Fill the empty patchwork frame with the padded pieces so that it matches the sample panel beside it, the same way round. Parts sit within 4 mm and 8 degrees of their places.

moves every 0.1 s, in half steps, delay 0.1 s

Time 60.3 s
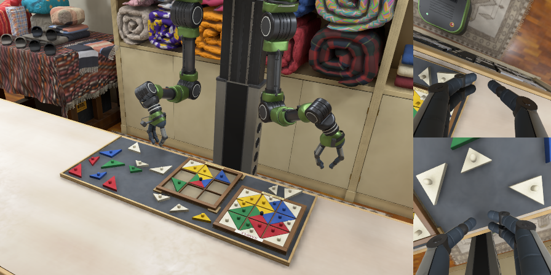C528 R446704620500600501427499569020t500481646i512518646m488517646e480670700 L623690558500600500598500480020t500519646i512482646m488482646e578670636

R381530561500518502500
R405538548500516502500
R429540538500512502500
R459532523
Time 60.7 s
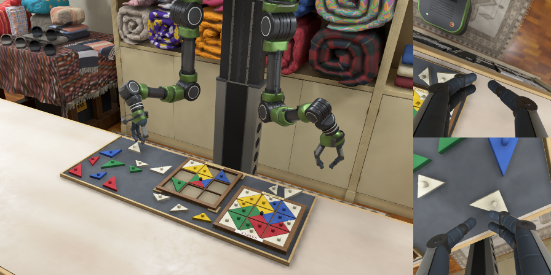C528 R425708630500600500436500577020t500481646i512518646m488517646e479670697 L623690558500600500598500480020t500519646i512482646m488482646e578670636

hold
hold
hold
hold
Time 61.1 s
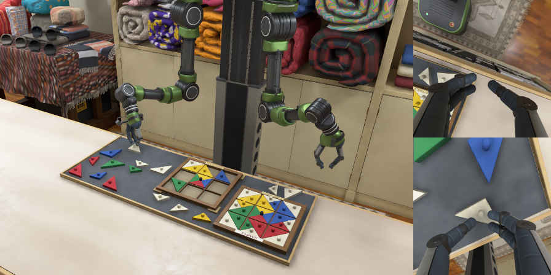C528 R420712633500600500438500579020t500481646i512518646m488517646e478670697 L623690558500600500598500480020t500519646i512482646m488482646e578670636

hold
R500516500t500504500i500497500m500496500
R500528498t500505500i500496500m500495500
R500528498t500505500i500496500
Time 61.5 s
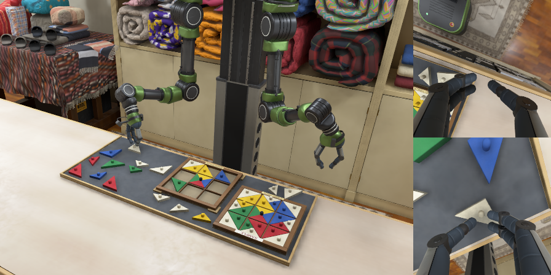C528 R420713633499600500438499579017t500483646i512517646m488516647e478670697 L623690558500600500598500480020t500519646i512482646m488482646e578670636

Rt500505500i500496500m500495500
R500506502t500505500i500496500m500495500
Rt500505500i500496500m500495500
Rt500500499i500501500m500495500
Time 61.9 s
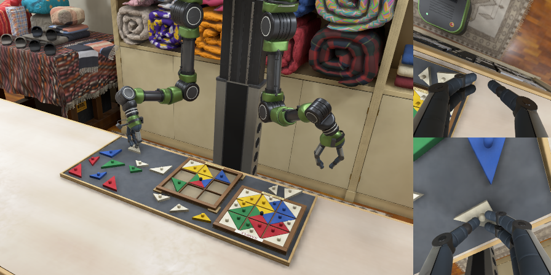C528 R420715632499600500438499579007t500488646i512513647m488510647e478670697 L623690558500600500598500480020t500519646i512482646m488482646e578670636

Rm500495500
Rt500504498i500497499m500499499
R500498500t500507498i500495498m500498498
R504478496
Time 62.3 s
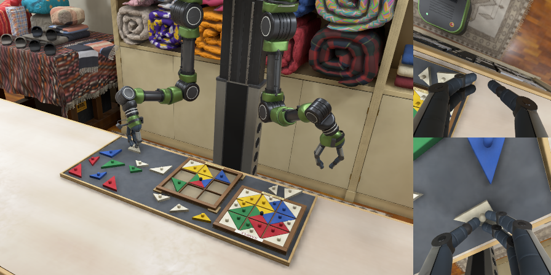C528 R420716633499600501438499579004t500489645i512513647m488506646e478670697 L623690558500600500598500480020t500519646i512482646m488482646e578670636

R510454486i500494499
R529438455502502498500t500504499i500494498
R550434423i500493498
R568444392504504496500
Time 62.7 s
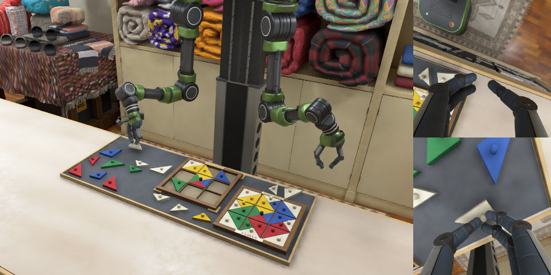C528 R422708628500600501439499579002t500491645i512514647m488505645e477670696 L623690558500600500598500480020t500519646i512482646m488482646e578670636

R579454374
R585466364502504494500
R587476360502504494500
R589484360502504492500
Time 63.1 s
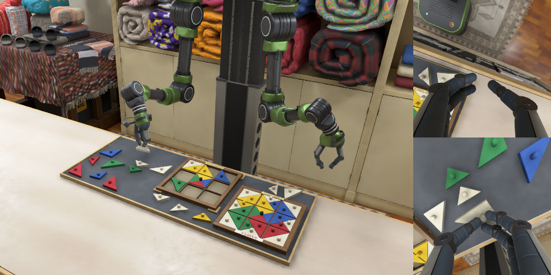C528 R435700607502600504440498580002t500491645i512514647m488505645e472670688 L623690558500600500598500480020t500519646i512482646m488482646e578670636

R589492360504504490500
R589500360504504490500
R587508358504504490500
R585518360504504490500
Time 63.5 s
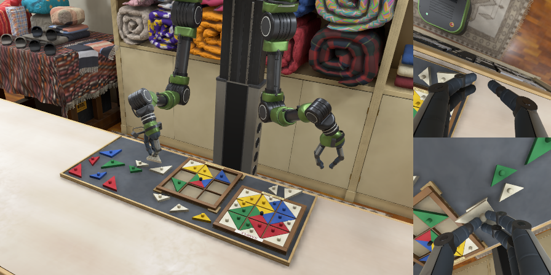C528 R451699583507600507442498581002t500491645i512514647m488505645e468667673 L623690558500600500598500480020t500519646i512482646m488482646e578670636

R583528364502504490500
R569542386502504490500
R552550415502502492500
R529542451
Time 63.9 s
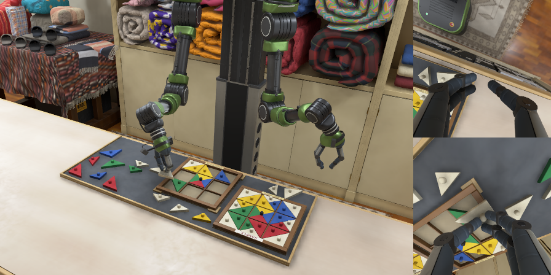C528 R464704561512599510444499583002t500491645i512514647m488505645e467660655 L623691557500600500598500480020t500519646i512482646m488482646e578670636

hold
hold
hold
hold
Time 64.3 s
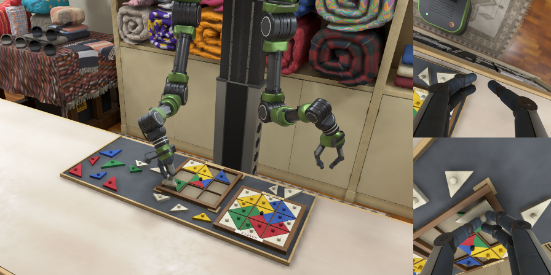C528 R467708556514599510444499583002t500491645i512514647m488505645e468657650 L623691558500600500598500480020t500519646i512482646m488482646e578670636

hold
R500512500500502496500
R498522498500504494500
R492522496
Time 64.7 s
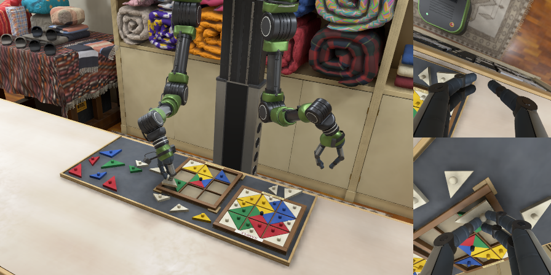C528 R467709556515598510444500583002t500491645i512514647m488505645e468657650 L623691558500600500598500480020t500519646i512482646m488482646e578670636

R488518496
R492514498496500508500
R498518502494500518500
R504520506491500530500
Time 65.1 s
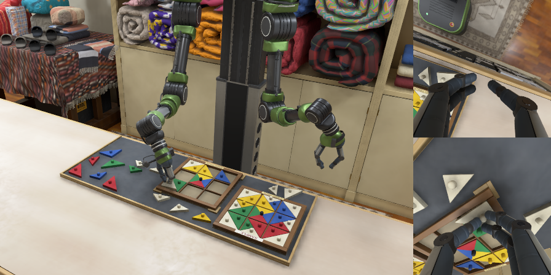C528 R466711555515599509445501584002t500490645i512513647m488505645e467657649 L623691558500600500598500480020t500519646i512482646m488482646e578670636

R508522508491500532500
R504516506493500524500
hold
hold
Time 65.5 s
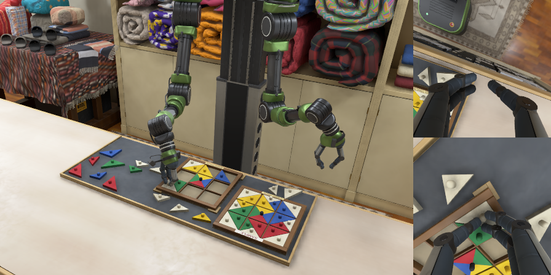C528 R467714555499600504445496584002t500490645i512513647m488505645e471659653 L623691558500600500598500480020t500519646i512482646m488482646e578670636

R498502504
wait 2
R498504504t500502499i500497499
R498506504t500499500i500499500
Rt500498500i500502500m500502500
R498502502t500497500i500503500m500503500
R494488502500498500500t500496500i500504500m500505500
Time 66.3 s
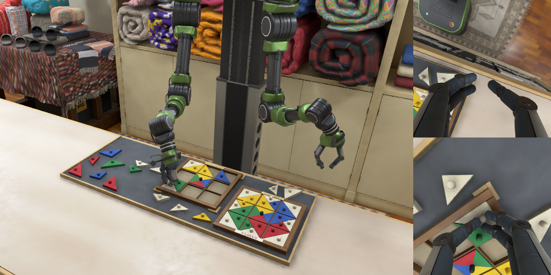C528 R467714555498600504445496584003t500489645i512513647m488505645e471660654 L623691558500600500598500480020t500519646i512482646m488482646e578670636

R486472502500496500500t500492501i500506500m500509501
R464458505498494500500t500492500i500503499m500509501
R440458507498492500500t500495500m500507501
R408464510498490498500t500499500m500505501
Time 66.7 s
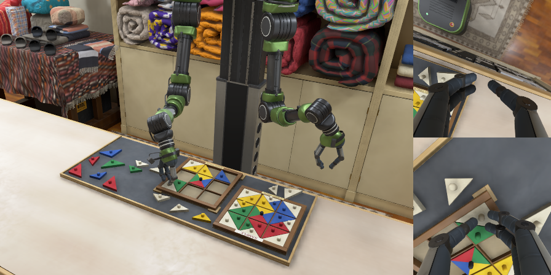C528 R465711555498600504444496583017t500482646i512518647m488513645e471660653 L623691557500600500598500480020t500519646i512482646m488482646e578670636

R386472511498486498500
R364482511498486498500i500500501
R352490511498486500500
R346500511500486500500
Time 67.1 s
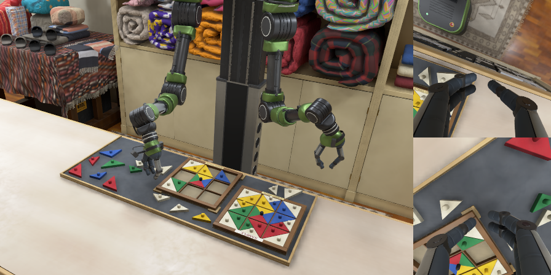C528 R448705557499600502438498578020t500481646i512518646m488517646e463658652 L623691558500600500598500480020t500519646i512482646m488482646e578670636

R348508513500486500500
R360518513498486498500
R374526513498488498500
R398534510498490500500
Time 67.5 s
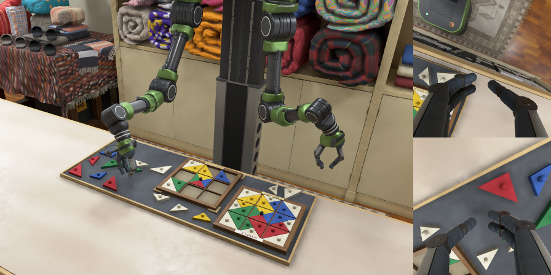C528 R422706558499600501432498573020t500481646i512518647m488518646e451652647 L623691558500600500598500480020t500519646i512482646m488482646e578670636

R424536508498492500500
R456528505
hold
R496504502
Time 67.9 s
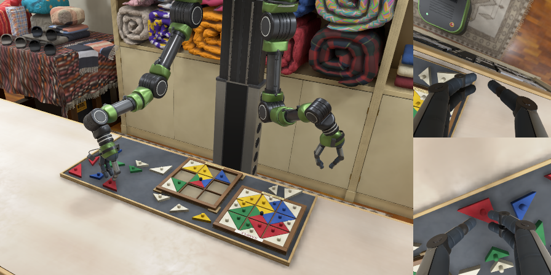C528 R407712559500600501428500569020t500481646i512518647m488518646e442645643 L622690558500600500598500480020t500519646i512482646m488482646e578670636

hold
hold
hold
R504516502t500504500i500495500m500497500
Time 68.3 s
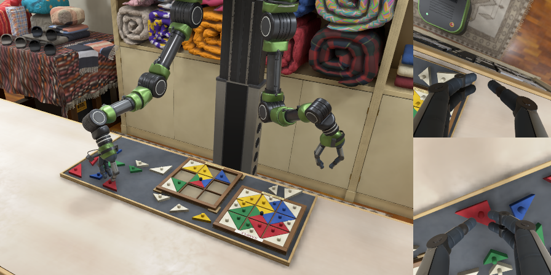C528 R407712560500600500428500569020t500481646i512518647m488518646e442645643 L623690558500600500598500480020t500519646i512482646m488482646e578670636

R506530502t500505500i500494500m500496500
R506528502t500505500i500494500m500496500
R504516502t500505500i500494499m500496500
Rt500505500i500494499m500496500
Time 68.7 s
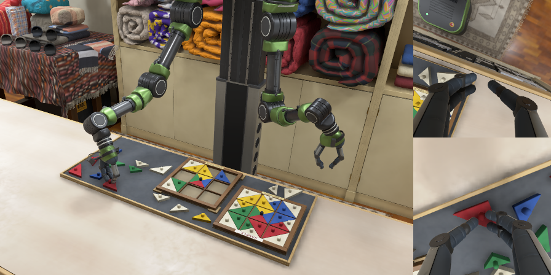C528 R408715560500600500428500569012t500485646i512513647m488514646e442645643 L623690558500600500598500480020t500519646i512482646m488482646e578670636

Rt500505500i500499500m500496500
Rt500500499m500496500
Rt500499499m500495500
Rm500495500
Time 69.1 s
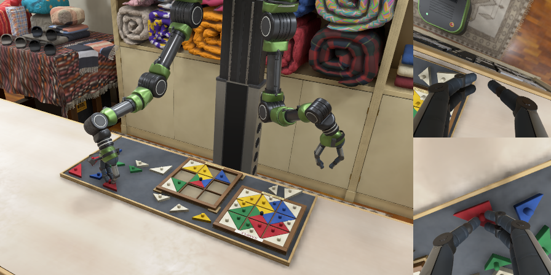C528 R408716559500600500428500569006t500488646i512513647m488510646e442645643 L623690558500600500598500480020t500519646i512482646m488482646e578670636

R500500502500498500500m500495500
R500484502500490502500t500503499i500497499m500500499
R502464502502480502500t500506498i500495498m500499498
R510450498502462504500m500500499
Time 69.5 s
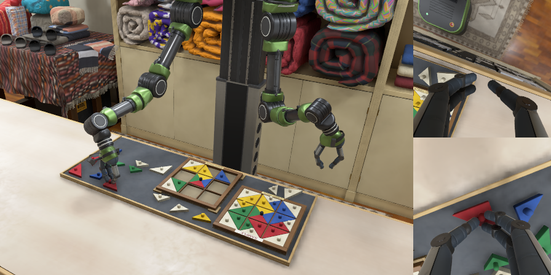C528 R408715560500600500427499568005t500487645i512512647m488505646e442645643 L623690558500600500598500480020t500519646i512482646m488482646e578670636

R520450496502444506500
R532460491502424508500
R544468485502408508500t500503499i500494498
R558480481504394508500
